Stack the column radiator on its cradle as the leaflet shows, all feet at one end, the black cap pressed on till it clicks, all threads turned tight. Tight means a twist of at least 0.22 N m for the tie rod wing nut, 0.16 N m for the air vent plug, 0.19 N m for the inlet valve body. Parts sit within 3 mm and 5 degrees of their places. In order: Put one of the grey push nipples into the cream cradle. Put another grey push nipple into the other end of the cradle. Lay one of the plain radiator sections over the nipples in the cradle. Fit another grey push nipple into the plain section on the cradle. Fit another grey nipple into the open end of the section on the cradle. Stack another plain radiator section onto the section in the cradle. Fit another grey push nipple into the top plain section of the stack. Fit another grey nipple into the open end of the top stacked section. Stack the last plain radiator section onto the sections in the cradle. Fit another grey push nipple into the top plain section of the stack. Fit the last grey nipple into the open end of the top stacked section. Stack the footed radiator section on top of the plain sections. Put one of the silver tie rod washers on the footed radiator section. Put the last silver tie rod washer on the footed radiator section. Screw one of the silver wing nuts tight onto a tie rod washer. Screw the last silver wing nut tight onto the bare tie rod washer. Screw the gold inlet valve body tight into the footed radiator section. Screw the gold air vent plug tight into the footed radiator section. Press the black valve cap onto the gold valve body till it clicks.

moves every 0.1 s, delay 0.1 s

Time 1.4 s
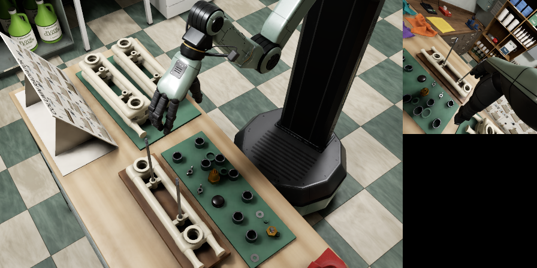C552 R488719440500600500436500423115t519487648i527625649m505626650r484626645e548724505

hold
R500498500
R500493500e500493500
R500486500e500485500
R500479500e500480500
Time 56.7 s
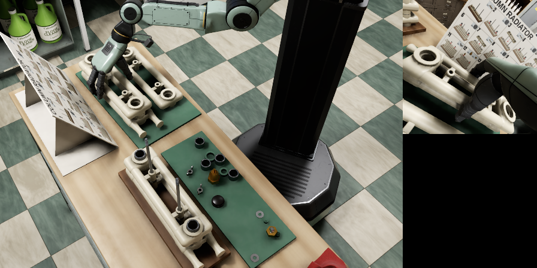C552 R426762508500600500423500436108t519492649i530620650m508619650r486549580e532701528

Rm500496500
Rt500503500i501497500m500496500
Rt500503500m500496500
Rt500503500i500497500m500495500
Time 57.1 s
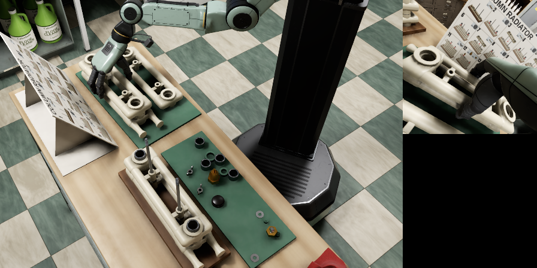C552 R426762508500600500423500436097t520498649i531614650m508613650r486549580e532701528

Rt500503500i500497500m500495500
Rt500503500m500495500
Ri500497500m500495500
Rt500503500m500495500
Rt500498500i500497500m500501500
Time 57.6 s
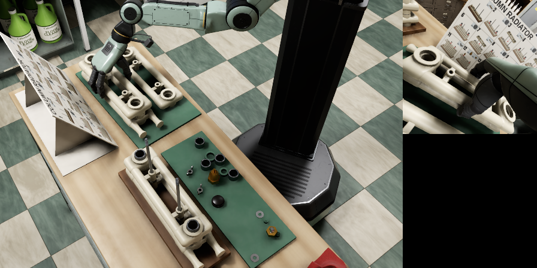C552 R426762508500600500423500436087t520502649i531610650m508607650r486549580e532701528

hold
Ri500502500
Rt500515500i499495500m500492499r500500499
Rt501532499i499487500m500484498r500500496
Rt502543496i499480500m499478497
Rt502539496i499481500m499479497r500500496
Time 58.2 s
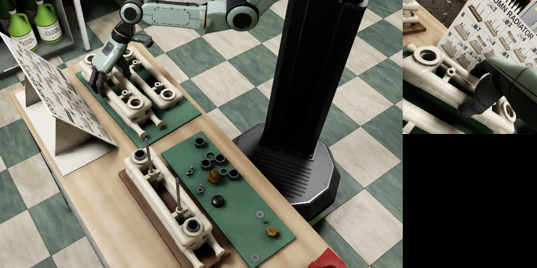C552 R426762509500600500423500436082t520505649i530607650m508606650r486549577e532701528

Rt502541495i499479499m499477496r500500497
R500499500r500500497
Rr500501497
R500496500
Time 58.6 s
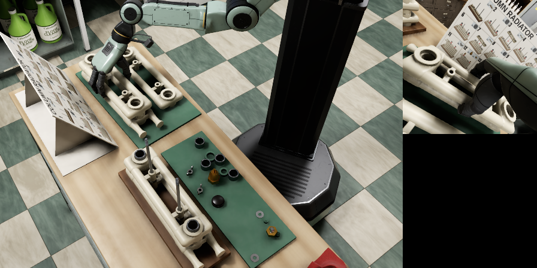C552 R426763509500600500423500436081t520506649i530607650m508605650r486549572e532701528

R500493500r500501497
R500490500
R500486500r500501497
R500481500
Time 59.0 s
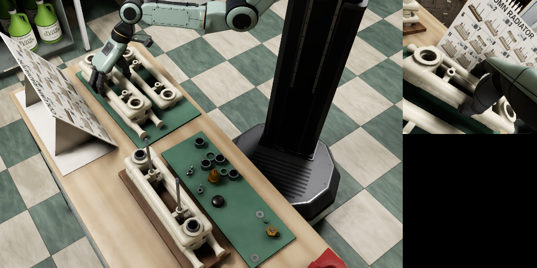C552 R427762509501600500423501436081t520506649i530607650m508605650r486550570e533701528

R500479500
R500479500
hold
hold
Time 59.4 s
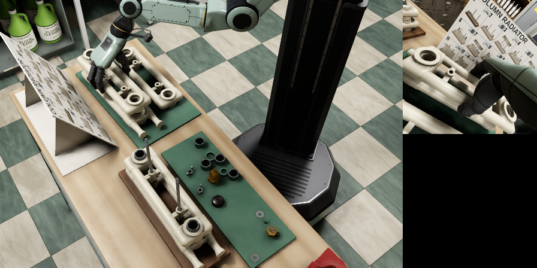C552 R426756508500600500423500436081t520506649i530607650m508605650r486551568e533701528

hold
hold
hold
R502492500
R502492500
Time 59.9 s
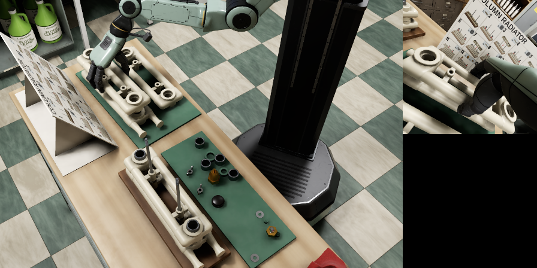C552 R426756508500600500423500436081t520506649i530607650m508605650r486551568e532701528

hold
R502493501
hold
hold
R502484498
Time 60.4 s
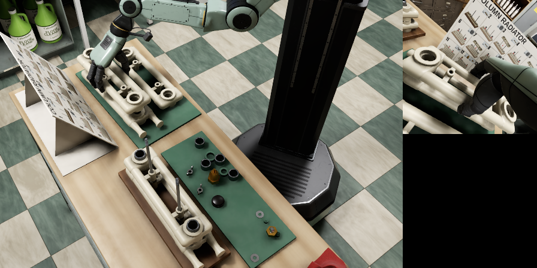C552 R426756509500600500423500436081t520506649i530607650m508605650r486551568e533701528

R504475495
R508468487
R515468477
R521468468
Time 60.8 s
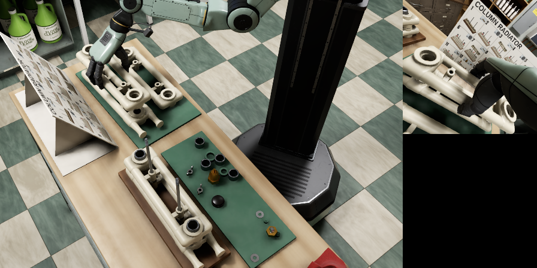C552 R428749506500600500423500436081t520506649i530607650m508605650r486551568e534702527

R524469463
R524468460
R525469460
R525470461499499499500
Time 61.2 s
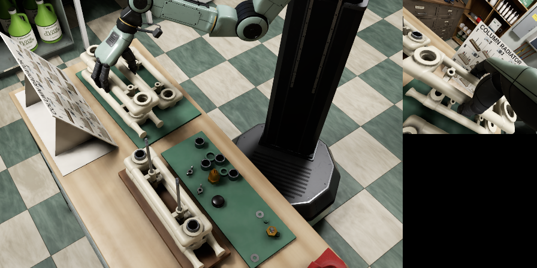C552 R437738490500600500423500436081t520506649i530607650m508605650r486551568e540706521

R525471461
R524470460
R524470460
R525470460
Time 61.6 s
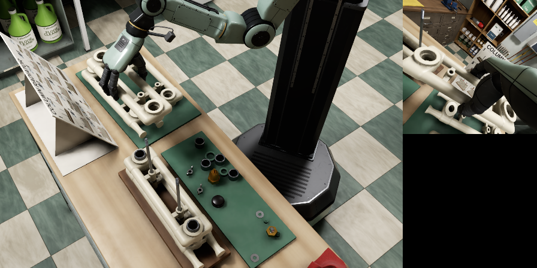C552 R448728473500600500424500435081t520506649i530607650m508605650r486551568e543707514

R525470461
R524470461
R523470460
R522471459
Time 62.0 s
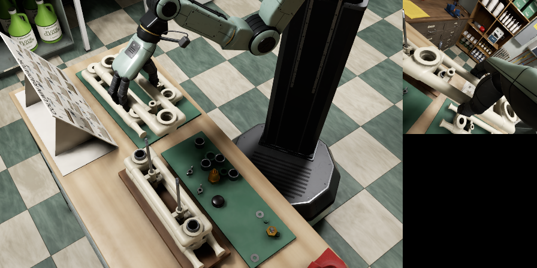C552 R458717455500600500424500435081t520506649i531607650m508605650r486551568e545707506

R521473458
R519476456500501500500
R517478453499502500500
R515482452499503499500
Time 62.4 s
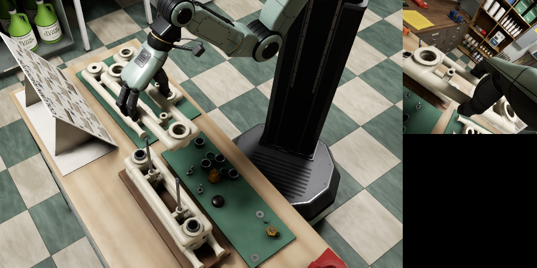C552 R468707434500600500423500436081t520506649i531607650m508605650r486551568e544703493

R514484452499503500500
R513486452499503500500
R513488454499503500500
R511493460499502501500
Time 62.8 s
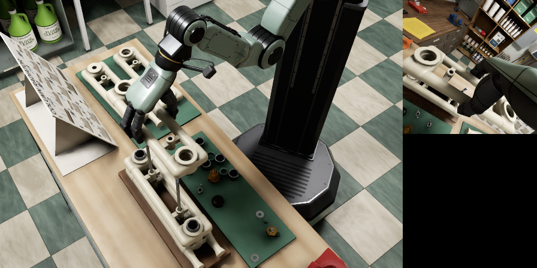C552 R473704415502600499420501440081t520506649i531607650m508605650r486551568e545698483

R509499469499502501500
R505505483
R502507495
R501503502
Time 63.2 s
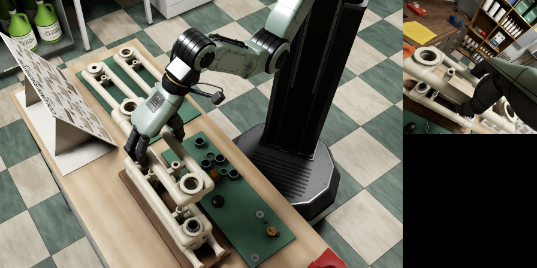C552 R477706400501600499418501442081t520506649i531607650m508605650r486551568e547695476

hold
hold
hold
hold
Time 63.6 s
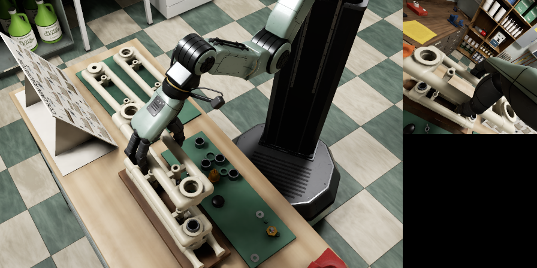C552 R477708400501600499418500442081t520506649i531607650m508605650r486551568e547696477

hold
R500493503
hold
hold
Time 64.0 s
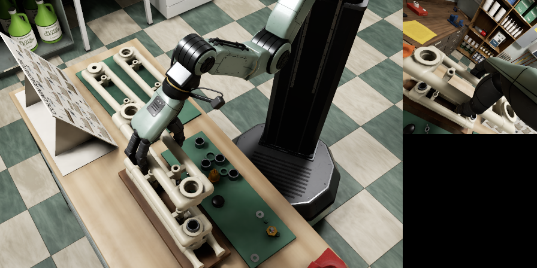C552 R476709400501600499418500442081t520506649i531607650m508605650r486551568e547696477

hold
R502496502
R502499503
R502501503
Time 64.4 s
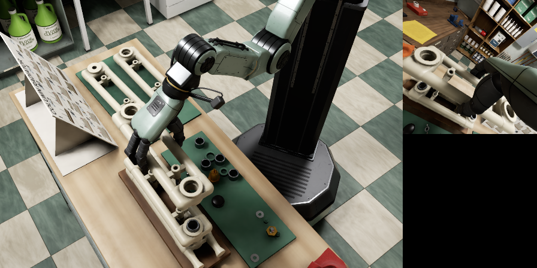C552 R477709401501600499418500442081t520506649i531607650m508605650r486551568e548697477

R502500502
R502500501
R501499501
R501497501
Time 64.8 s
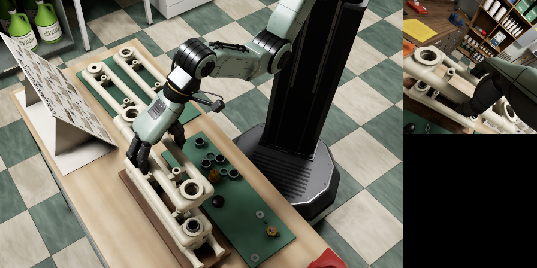C552 R477712401501600499418500442081t520506649i531607650m508605650r486551568e549698478

hold
hold
R501504502
R501517502
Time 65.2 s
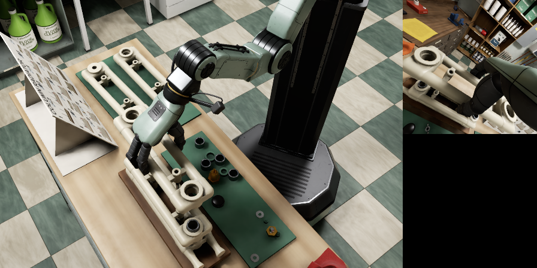C552 R477713401501600499418500442081t520506649i531607650m508605650r486551568e549698478

R502529502
R501533501
R502535501
R502533501500500501500
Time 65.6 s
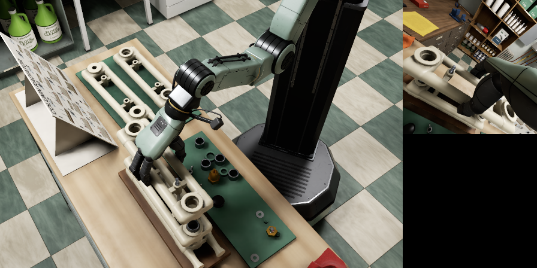C552 R477731401502600499418501442081t520506649i531607650m508605650r486551568e553702483

R502529501
R501524501
R501516501
R501508502
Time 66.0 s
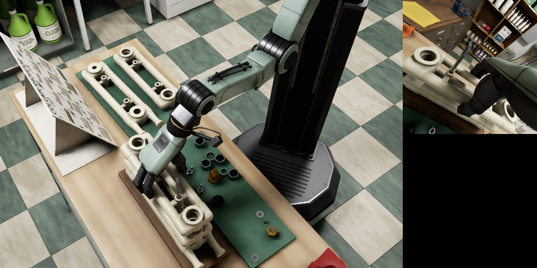C552 R477744401501600500418501442081t520506649i531607650m508605650r486551568e555704485

R501504502
R501502501
R501499501
hold
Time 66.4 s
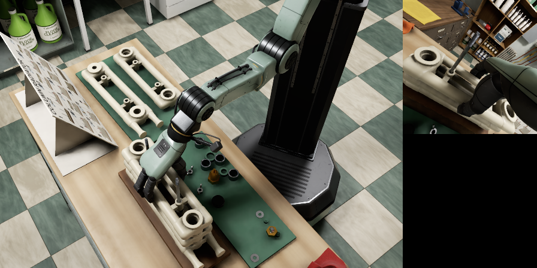C552 R477748401501600499418500442081t520506649i531607650m508605650r486551568e556705486

hold
R502500501t501521499i499490500m500489498
Rt500499500i500499500m500499500
Ri500501500m500501500
Rt500499500
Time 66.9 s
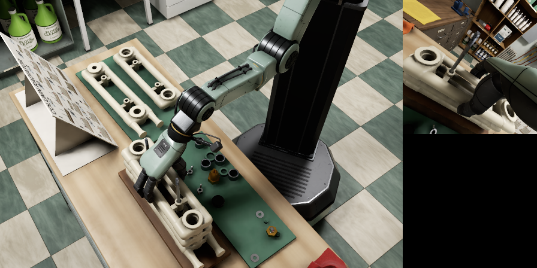C552 R477748401501600499418500442085t520504649i530609650m508607650r486551568e556705486

Ri500500501m500500499
Rt500500501m500501500
Rt500496500i500504500m500504500r500500501
Rt500490500i500507500m500511500r500498505
Ri500509499m500512499r500499506
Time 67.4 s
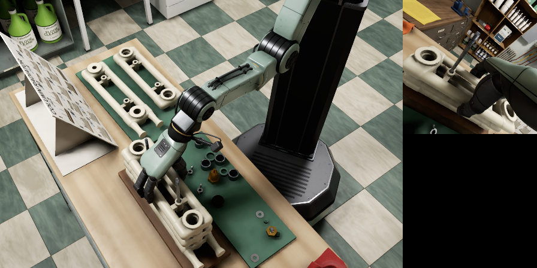C552 R477748401501600499418500442089t520502649i531612650m508609650r486551568e556705486

Rt500496499i500504499m500507499r500499507
R500497500m500501500r500499506
R499491500i500499500m500498500r500499505
R500484500
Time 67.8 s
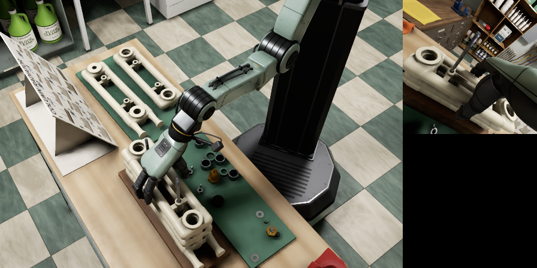C552 R477748401501600499418500442105t520495649i531618649m508620650r486549576e556705486

R500479500
R500478500t499504500i500494500m500497500r500500501
R500482501t499508500i500491500m500494500
R504486502500498500500t500511500i500489500m500491500
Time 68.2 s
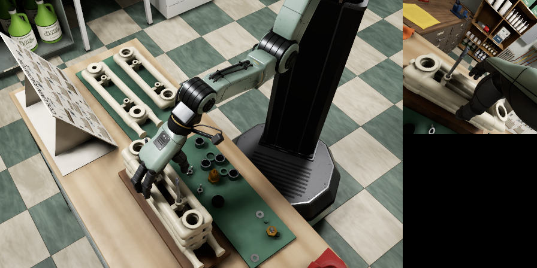C552 R477740401500600499418500442102t520496648i530617650m508617650r486548579e555704485

R511486505500496500500t500511500i500490500m500489500
R518488509501493500500t500511500i500490500m500489500
R525492513501490501500t500511500i500489500m500489500
R530495515500488501500t500511500i500489500m500489500
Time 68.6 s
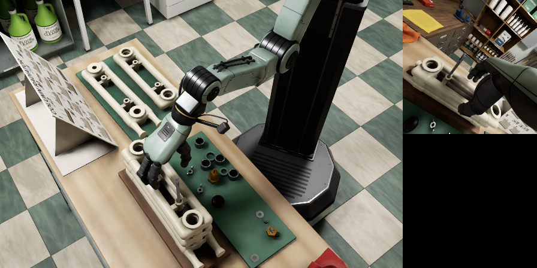C552 R481734403500600499422499437075t519509649i530603650m508605650r486548580e556706486

R532498516500487500500t500510500i500489500m500489500
R532501517501487500500t500508500i500495500m500490500
R532505517501487500500t500502500i500496500m500495500
R531510516501486500500t500502500m500497500
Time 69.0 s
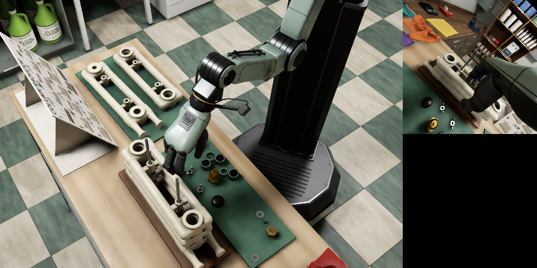C552 R495733410498600499435498424049t519522649i530590650m508591650r486548580e564712495

R530515515501486500500t500502500
R528519514501487500500t501515497i500493499m500493498r500500497
R527522513501487500500t500501500i500499500m501500500r501500500
R526523513501486499500i500501501r500500501
